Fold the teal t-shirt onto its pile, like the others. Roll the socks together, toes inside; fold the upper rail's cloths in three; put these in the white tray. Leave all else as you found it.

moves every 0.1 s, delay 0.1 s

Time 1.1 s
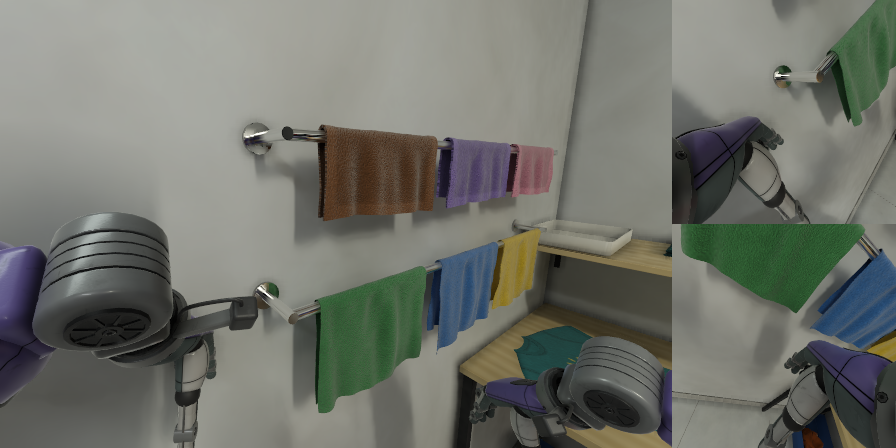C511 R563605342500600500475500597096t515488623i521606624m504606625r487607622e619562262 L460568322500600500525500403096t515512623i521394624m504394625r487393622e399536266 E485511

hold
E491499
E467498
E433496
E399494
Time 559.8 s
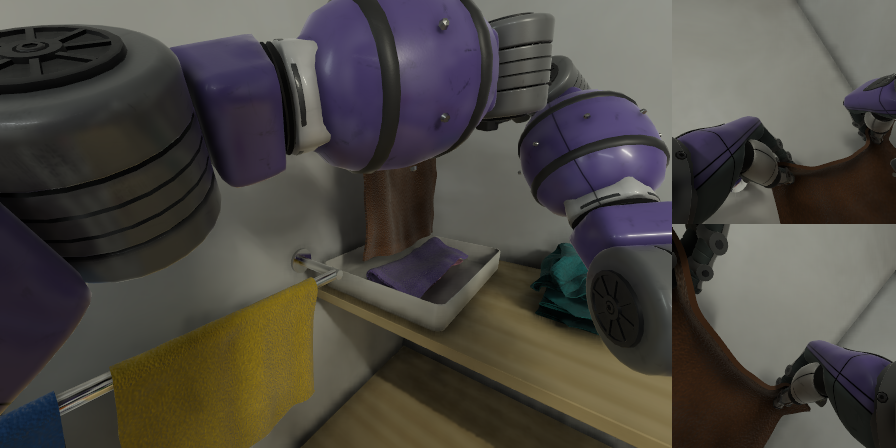C515 R547491404480556581461420546000t515539627i525550626m509552628r490543556e564529298 L518491371480556580539580454000t515461626i524448626m504450626r490457556e472502286 E500515

hold
hold
hold
hold
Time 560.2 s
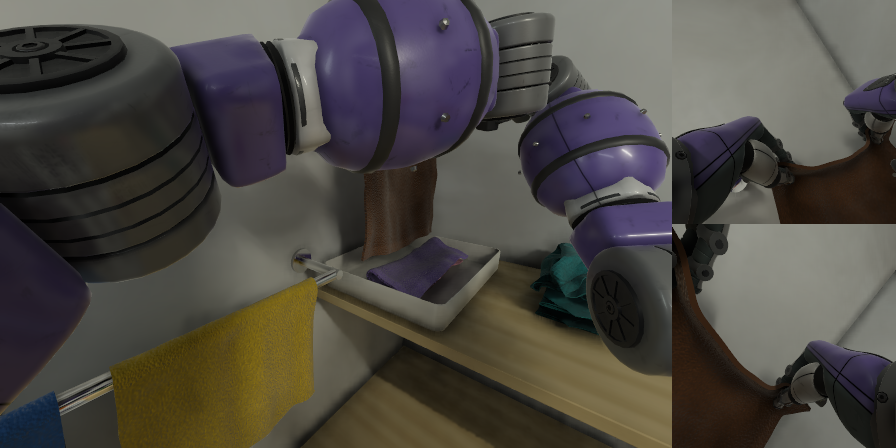C515 R547491404480556581461420546000t515539627i525550626m509552628r490543556e564529298 L518491371480556580539580454000t515461626i524448626m504450626r490457556e472502286 E500515

hold
hold
hold
hold
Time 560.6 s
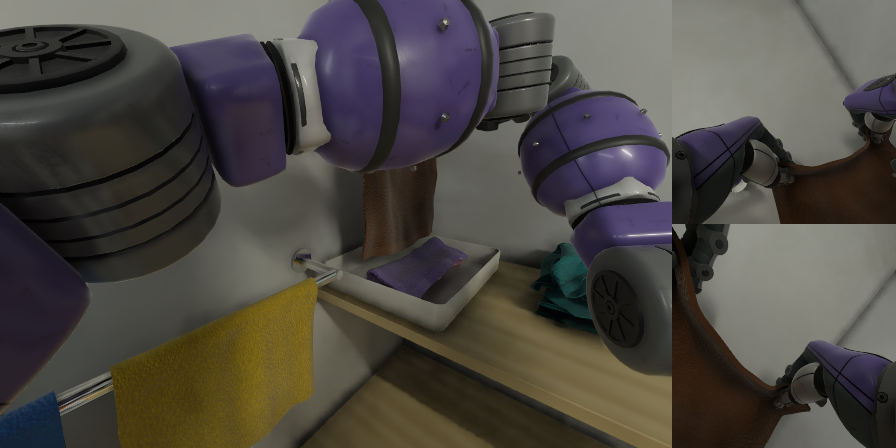C515 R547491404480556581461420546000t515539627i525550626m509552628r490543556e564529298 L518491371480556580539580454000t515461626i524448626m504450626r490457556e472502286 E500515

hold
hold
hold
hold
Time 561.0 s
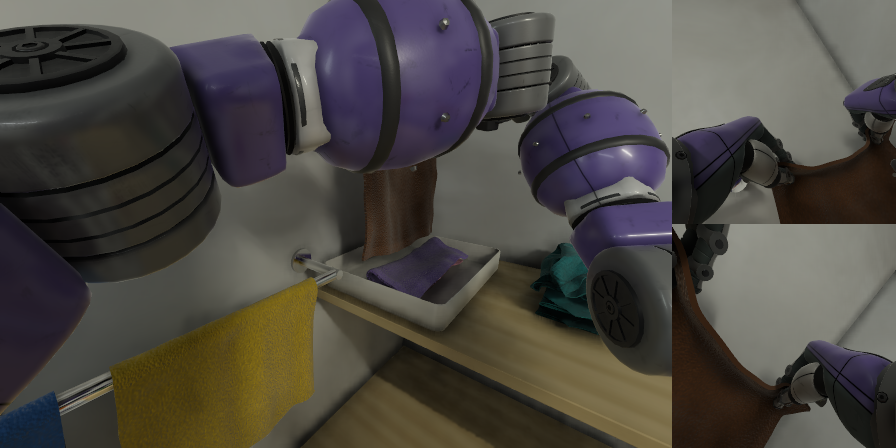C515 R547491404480556581461420546000t515539627i525550626m509552628r490543556e564529298 L518491371480556580539580454000t515461626i524448626m504450626r490457556e472502286 E500515

hold
R500501500498500499500 L501501499499500499500
R501503499497500497500 L501502499497500497500
R502503498495500496500 L502504499495500496500
R503504497494500495500 L502505498494500495500
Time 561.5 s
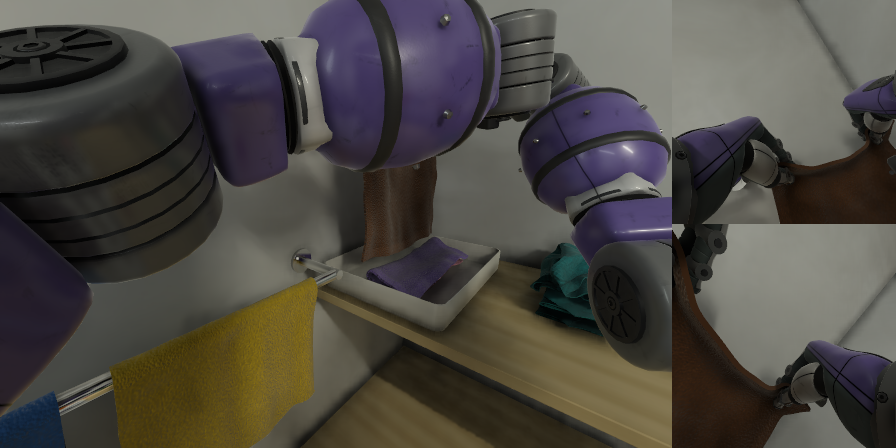C515 R547492404481558579459422547000t515539627i525550626m509552628r490543556e564528298 L518492370481558579541578453000t515461626i524448626m504450626r490457556e472502286 E500515

R504504496495500496500 L504505496495500495500
R506505495496500496500 L505504495496500496500
R507506495497500497500 L506504495497500498500
R507504495497500498500 L506505495497500498500
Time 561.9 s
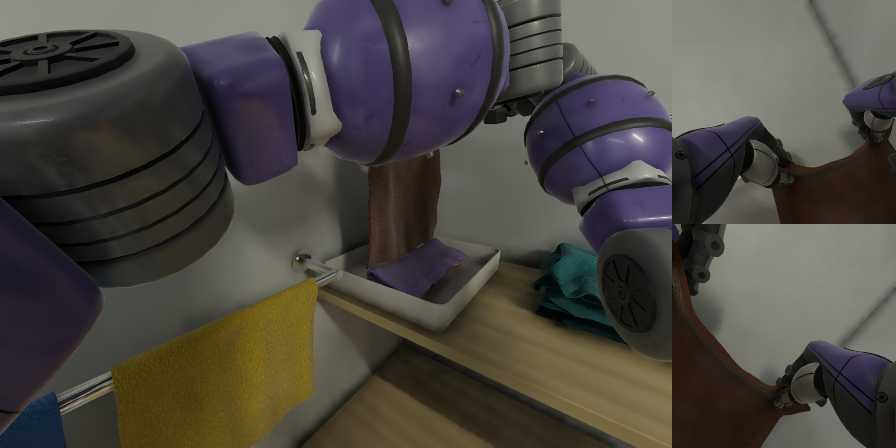C515 R549494402485564575455428553000t515539627i525550626m509552628r490543556e565525297 L520494369485564575546572447000t514461626i524448626m504450626r490457556e474502286 E500515

R506506495497500498500 L506506495
R505505494498500498500 L505505495498500499500
R506507495498500498500 L506506495497500498500
R507507495496500497500 L507507495496500496500
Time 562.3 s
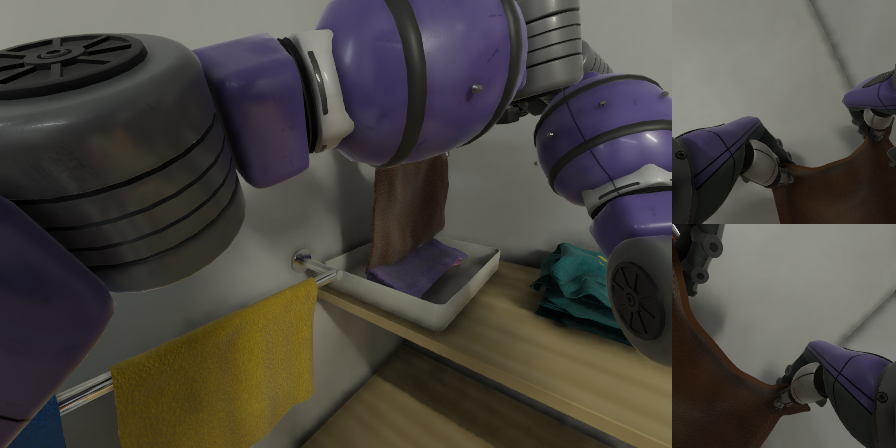C515 R552496400487568573452431555000t515539627i525550626m509552628r490543556e567527297 L522496367487567573547569445000t514461626i524448626m504450626r490457556e475503286 E500515

R507508494495500496500 L507509494495500496500
R507508493495500496500 L507509494495500496500
R507510493494500496500 L507509494495500495500
R508510494494500495500 L507510494495500495500
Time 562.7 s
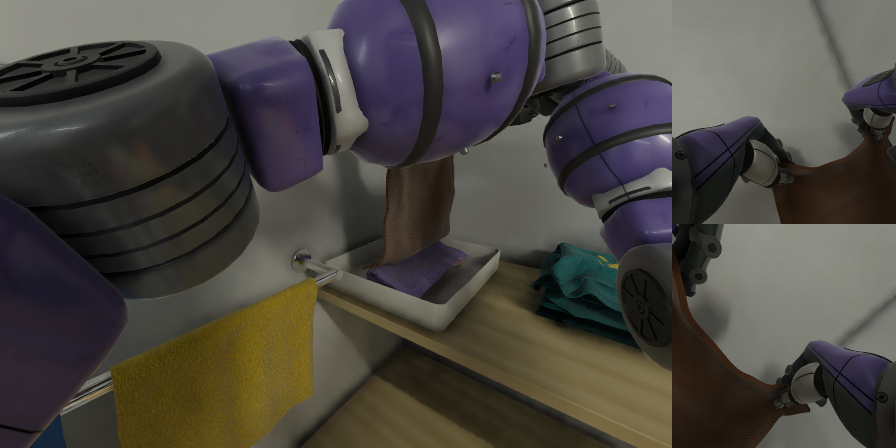C515 R555500397491572568449437559000t515538627i525550626m509551628r490543556e569528297 L525500364491572568551563441000t514461626i524448626m504450626r490457556e477504285 E500515

R507509494495500495500 L507510494495500496500e504499498
R507509494496500496500 L507509494495500497500e504497496
R507510493496500497500 L507508493496500496500e504497497
R507510494495500496500 L507509494495500496500e503499497
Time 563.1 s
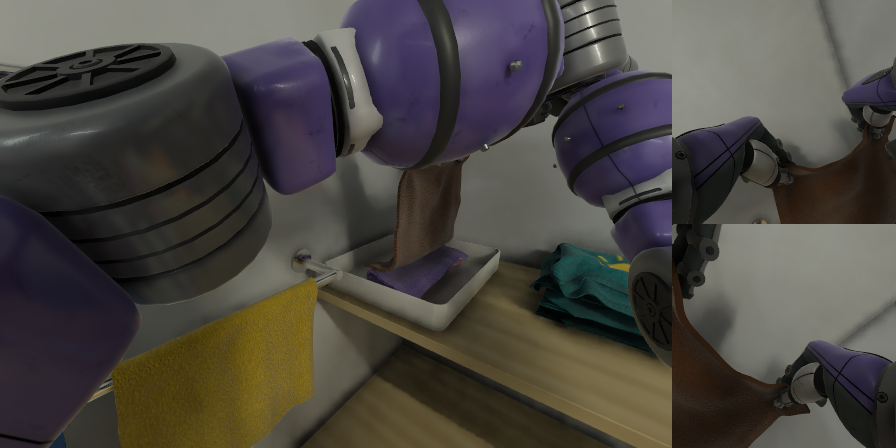C515 R558504395496578563445445563000t515538627i525550626m509551628r490543556e571528296 L529504362495578563554555436000t514461626i524448626m504450626r490457556e479504285 E500515

R507510494495500496500 L507510494495500496500
R507508494495500496500 L507509494495500496500
R507510494495500496500 L507510494496500497500
R507509494496500496500 L507509494496500497500e503499498
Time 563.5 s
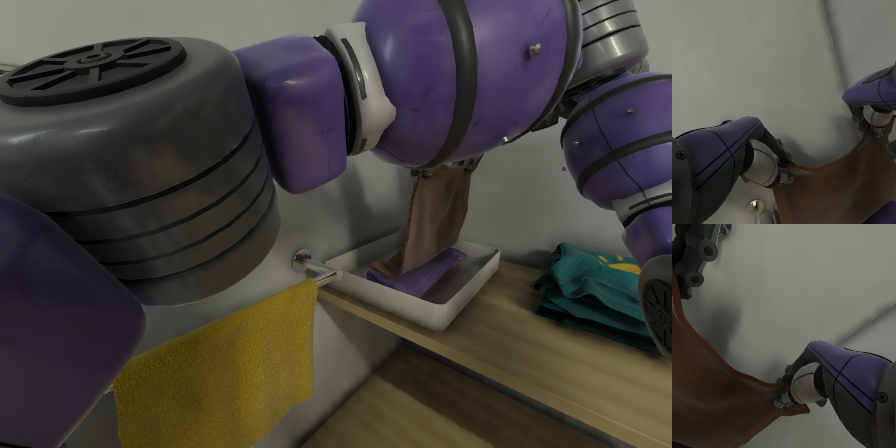C515 R561508392500582558443453567000t515538627i525550626m509551628r490543556e573529296 L532508359500582558557547433000t514461626i524448626m504450626r490457556e480504284 E500515

R506508495496500497500 L506508495496500497500e502498497
R505505496497500498500 L504505496497500497500e501497497
R502503498
hold
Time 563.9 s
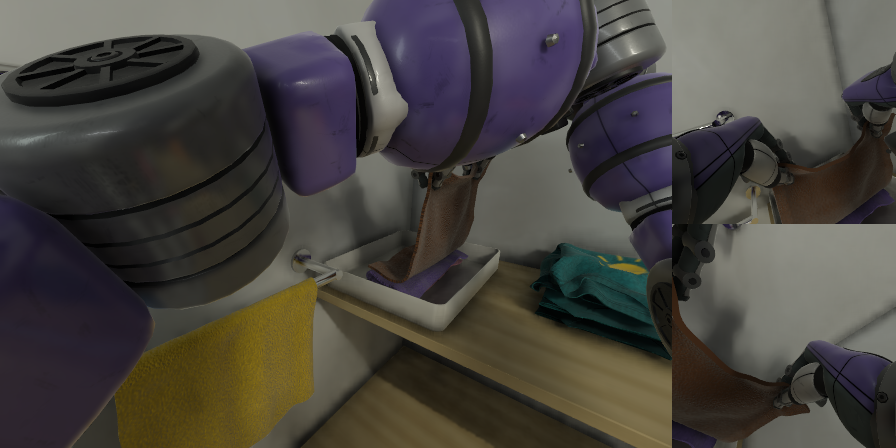C515 R564512389504585553441459569000t515538627i525550626m509551628r490543556e574530295 L534512356504585553560541431000t514461626i524448626m504450626r490457556e481503283 E500515

L500500500
hold
hold
hold
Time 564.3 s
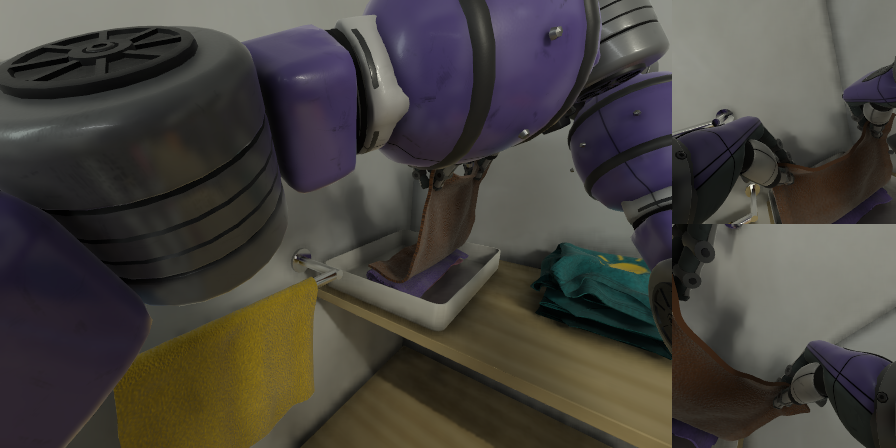C515 R564512389504585553441459569000t515538627i525550626m509551628r490543556e574530295 L535512356504585553560541431000t514461626i524448626m504450626r490457556e481503283 E500515

hold
hold
hold
hold
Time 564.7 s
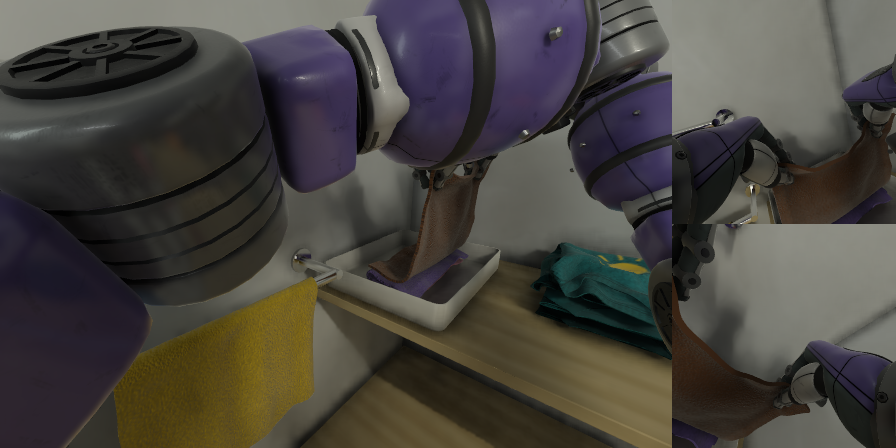C515 R564512389504585553441459569000t515538627i525550626m509551628r490543556e574530295 L535512356504585553560541431000t514461626i524448626m504450626r490457556e481503283 E500515

hold
hold
hold
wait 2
R499502501 L499501501
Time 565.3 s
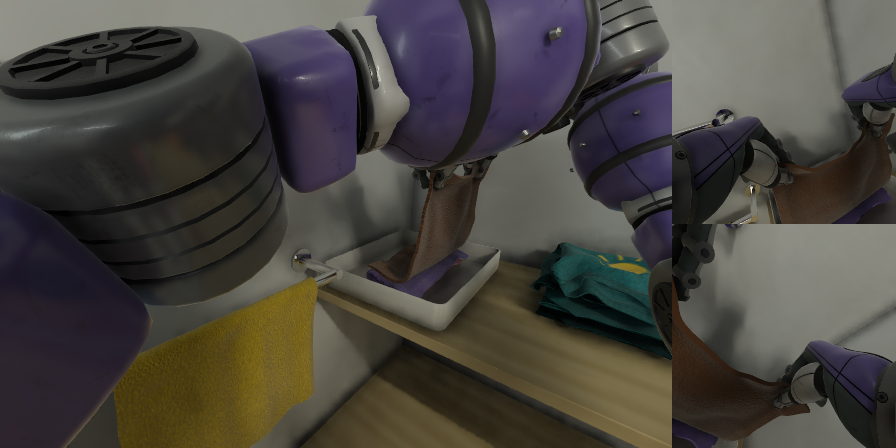C515 R564512389504585553441459569000t515538627i525550626m509551628r490543556e574530295 L535512356504585553560541431000t514461626i524448626m504450626r490457556e481503283 E500515

R497504502499500499500 L497503502499500499500
R495506504498500498500 L495505504498500498500
R494507505498500498500 L494506506498500498500
R493508506 L493507507
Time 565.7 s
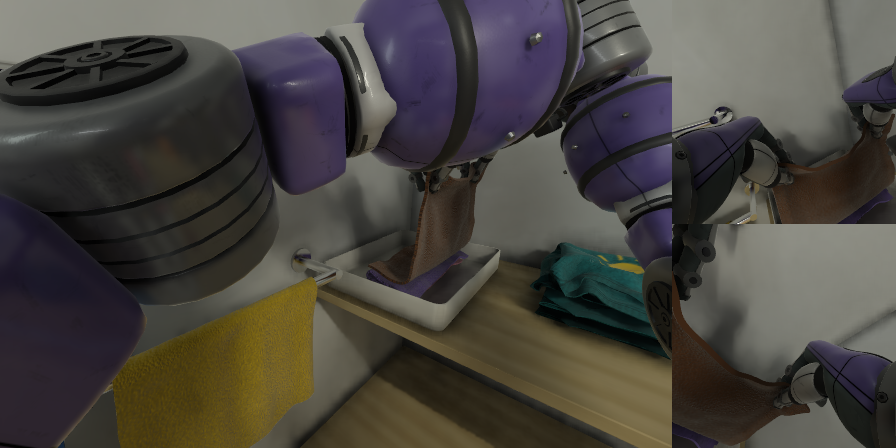C515 R563513390505586551440462570000t515538627i525550626m509551628r490543556e573529296 L533513357506585552560538430000t514461626i524448626m504450626r490457556e480503284 E500515

R492509507 L492508507499500500500
R492509507 L492508507
R492509507 L492508507
R492509508 L491509508501500500500
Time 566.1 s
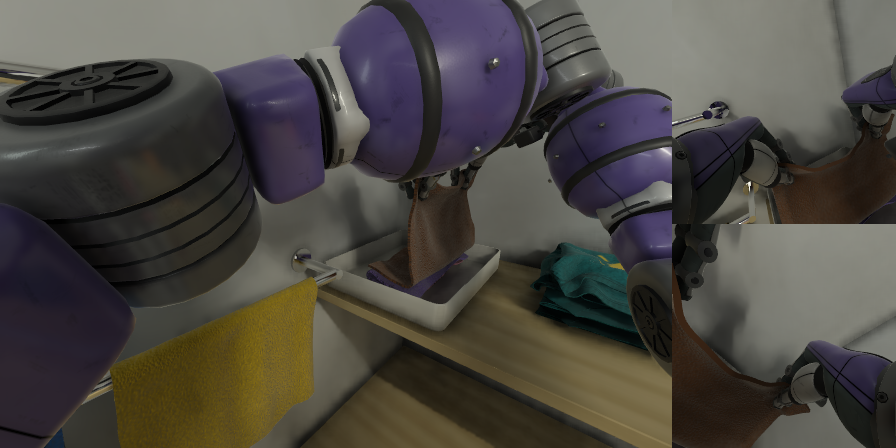C515 R560517393506586551440462570000t515538627i525550626m509551628r490543556e571530296 L530516360506586551560538429000t514461626i524448626m504450626r490457556e477505286 E500515

R491511508501500501500 L491510508502500501500
R490511509502500502500 L491511508
R491512508 L491512508501500502500
R491511508502500501500 L491512508501500502500
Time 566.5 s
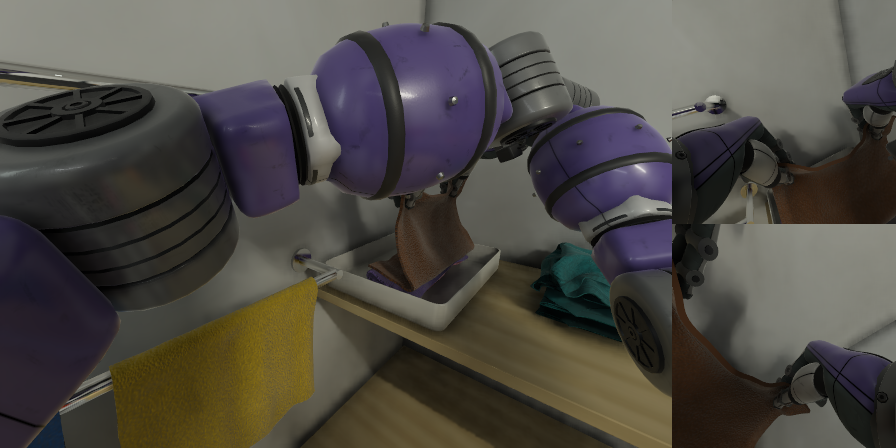C515 R556521397504585552440460570000t515538627i525550626m509551628r490543556e569533297 L526521364505585552560539430000t514461626i524448626m504450626r490457556e473507289 E500515

R490511508502500501500 L490511509502500501500
R490512509 L490511509502500501500
R490512508501500501500 L490512509
R491511508502500502500 L491512508501500501500
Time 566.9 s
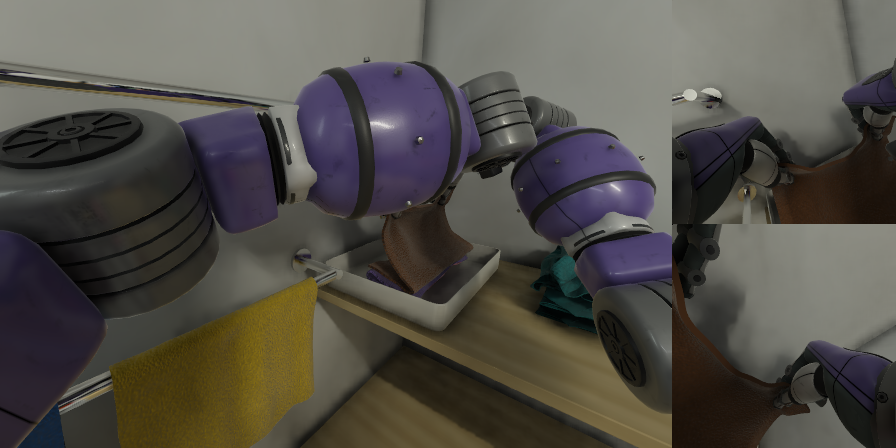C515 R552526400503584554441458569000t515538627i525550626m509551628r490543556e567536298 L522525367503584554559543431000t514461626i524448626m504450626r490457556e469509291 E500515

R491512508 L491511508501500501500e491503503
R491511508501500501500 L491511508501500501500e492501502
R490511508501500501500 L491511508501500501500e492504503
R490513508501500501500 L490512508502500501500
